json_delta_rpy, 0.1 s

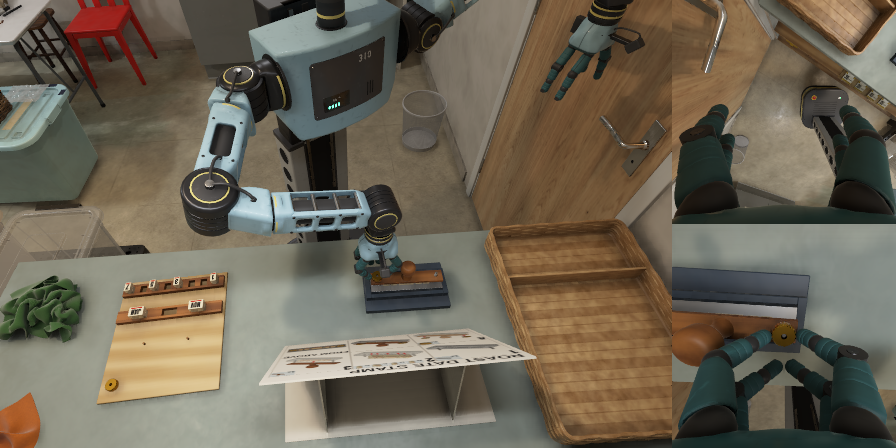R 419 -136 79, 0 0 -100, -45 -89 0, 25, tips 18 -21 131, 19 21 131, -19 9 127, -19 -9 127. L 402 412 347, 0 0 -100, 0 -100 0, 112, tips 19 66 131, 19 -66 131, -19 -66 131, -19 66 131. Base. Camera 775 -439 863, -53 30 -80, 55 84 -5

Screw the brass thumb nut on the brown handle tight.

{"right": {"position": {"x": -0.6, "y": -2.4, "z": 0.0}, "rotation": {"roll": 0.0, "pitch": 0.0, "yaw": 10.5}, "grip": 0.25, "thumb": {"thumb_x": 0.0, "thumb_y": 1.2, "thumb_z": 0.0}}}
